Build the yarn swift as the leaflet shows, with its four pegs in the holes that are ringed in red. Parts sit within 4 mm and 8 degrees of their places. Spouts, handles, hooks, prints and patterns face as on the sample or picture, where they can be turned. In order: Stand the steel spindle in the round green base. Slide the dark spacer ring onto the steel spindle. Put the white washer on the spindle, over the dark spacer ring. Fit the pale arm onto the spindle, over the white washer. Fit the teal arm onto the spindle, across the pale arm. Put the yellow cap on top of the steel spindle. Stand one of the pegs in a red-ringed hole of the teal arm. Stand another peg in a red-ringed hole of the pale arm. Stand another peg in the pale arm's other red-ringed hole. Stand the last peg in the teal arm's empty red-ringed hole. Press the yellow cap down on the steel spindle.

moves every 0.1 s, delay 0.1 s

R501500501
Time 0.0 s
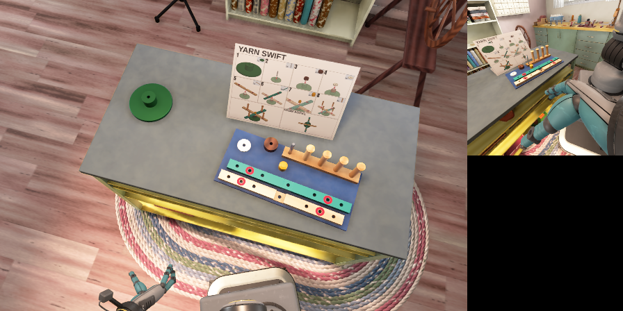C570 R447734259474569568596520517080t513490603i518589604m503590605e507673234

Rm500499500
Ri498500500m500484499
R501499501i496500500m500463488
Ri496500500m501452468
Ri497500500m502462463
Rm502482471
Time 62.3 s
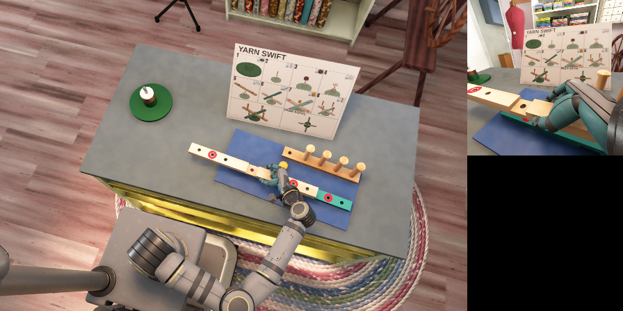C570 R520773343430566528534496594016t512520604i512562605m505538552e503743239

R442489546
R442489546
R442488546
R443488546e515476528
R443487547501499501500
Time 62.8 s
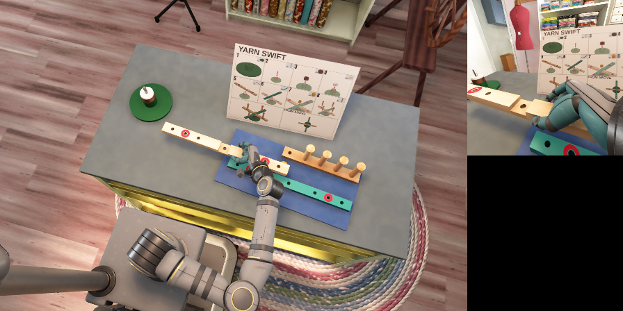C570 R499769359430566528534496594016t512520604i512562605m505538552e506738243

R444487547
R444487547
R444487547
R443487548
R444486548
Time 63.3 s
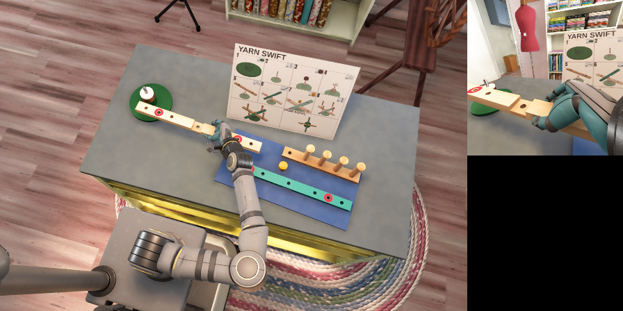C570 R476764377429565528533496594016t512520604i512562605m505538552e511724260

R444486548
R444487548
R444488548
R444488548
R445489547
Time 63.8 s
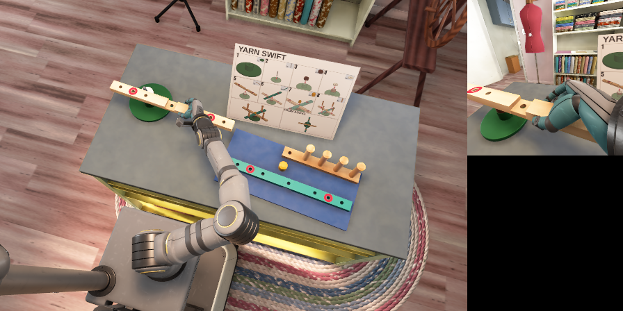C570 R452760395429565527533496594016t512521604i512562605m505538552e502702286

R446491546
R451495542
R457499536
R466502528
R476504521
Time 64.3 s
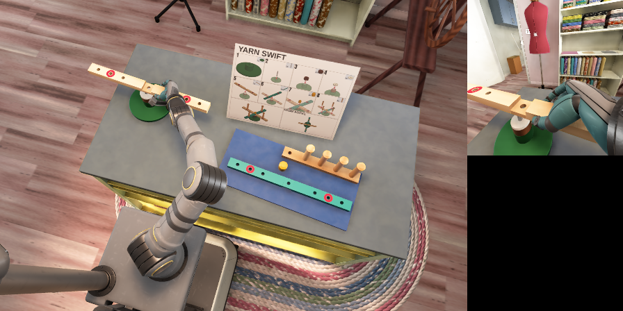C570 R430759412429565527533496594016t513521604i512562605m505538552e480693310

R485504514
R493504508
R497503503
hold
hold
